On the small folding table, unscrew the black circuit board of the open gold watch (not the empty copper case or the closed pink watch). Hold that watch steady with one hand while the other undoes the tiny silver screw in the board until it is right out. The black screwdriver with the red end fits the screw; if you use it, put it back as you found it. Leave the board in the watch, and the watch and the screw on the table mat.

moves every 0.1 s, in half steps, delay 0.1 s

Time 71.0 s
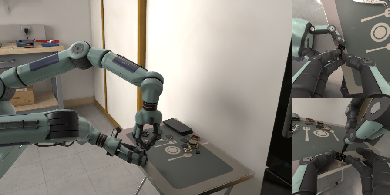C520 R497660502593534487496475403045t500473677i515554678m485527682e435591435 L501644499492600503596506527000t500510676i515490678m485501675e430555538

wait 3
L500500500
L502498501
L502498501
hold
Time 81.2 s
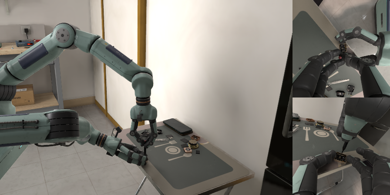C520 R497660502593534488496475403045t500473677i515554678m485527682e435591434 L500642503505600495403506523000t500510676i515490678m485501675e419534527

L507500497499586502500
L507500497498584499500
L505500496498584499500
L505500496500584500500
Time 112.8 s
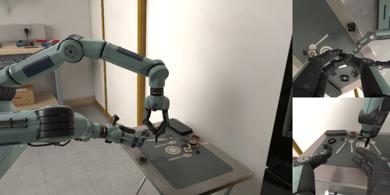C520 R489650532577536553554508416067t500460677i515554678m485546678e436581418 L513637523502600500402502519000t500510676i515490678m485502674e425545521

L513502523500582500500
L511502519500584500500
L510504517502584501500
L508512510502586501500
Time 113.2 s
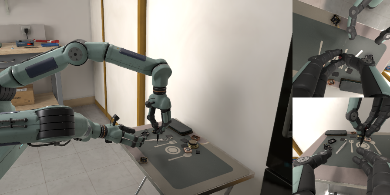C520 R489650532577536553554508416067t500460677i515554678m485546678e436581418 L516638527501600499431501572000t500510676i515490678m485502674e428550527

L504516501500590500500
L501518498500592500500
L499516497501592498500
L497512493501592498500
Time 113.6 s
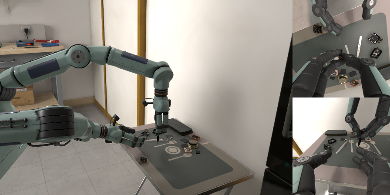C520 R489650532577536553554508416067t500460677i515554678m485546678e436581418 L517641528500600499481501598000t500510676i515490678m485502674e430554531

L496506492502592501500
L496504495502592501500
L498504496500566500500
hold
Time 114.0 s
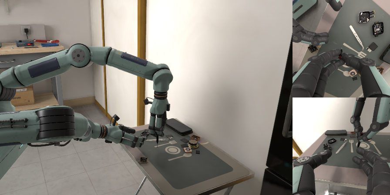C520 R489650532577536553554508416067t500460677i515554678m485546678e436581418 L516643527499600500552500585000t500510676i515490678m485502674e430555533

L500498500500506500500
hold
L500500500
hold
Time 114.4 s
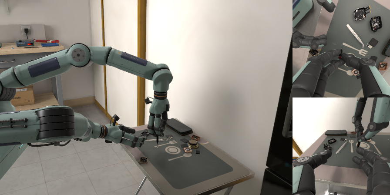C520 R489650532577536553554508416067t500460677i515554678m485546678e436581418 L516643527500600500558500582000t500510676i515490678m485502674e430555533

L500502500
L500506500
L499508497
L501506496
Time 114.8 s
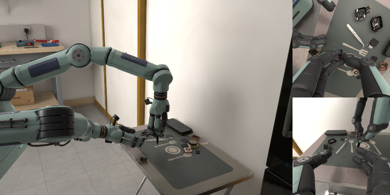C520 R489650532577536553554508416067t500460677i515554678m485546678e436581418 L516644527500600500557500582000t500510676i515490678m485502674e430555533

L500502493
L500502493
L502504494
L501502496
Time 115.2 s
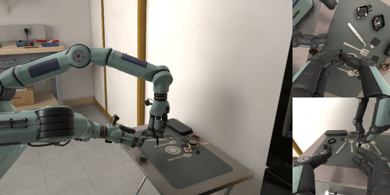C520 R489650532577536553554508416067t500460677i515554678m485546678e436581418 L516645525499600500557500582000t500510676i515490678m485502674e430555532

L501502496
L501500496
L501502496
L500500493
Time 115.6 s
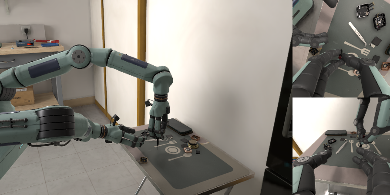C520 R489650532577536553554508416067t500460677i515554678m485546678e436581418 L516645524500600500557500582000t500510676i515490678m485502674e430556532

L501500488
L502502487
L504504483
L503506481
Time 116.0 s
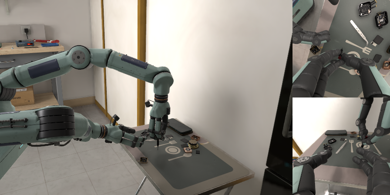C520 R489650532577536553554508416067t500460677i515554678m485546678e436581418 L517645522500600500557500582000t500510676i515490678m485502674e430556531

L504508476
L502512475
L503516473
L503516473
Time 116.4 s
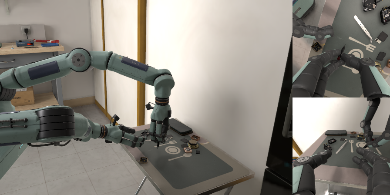C520 R489650532577536553554508416067t500460677i515554678m485546678e436581418 L517647517499600500557500582000t500510676i515490678m485502674e431559528

L503518473
L504520476
L504522479
L503520481
